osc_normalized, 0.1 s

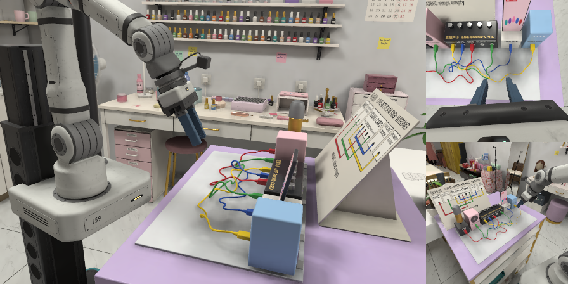R 459 36 187, 42 17 -89, 37 -93 0, 38. Camera 857 -530 412, -50 80 -32, 84 54 3

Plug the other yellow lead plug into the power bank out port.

[-0.030, 0.019, 0.019, -0.004, -0.005, 0.006, 0.31]
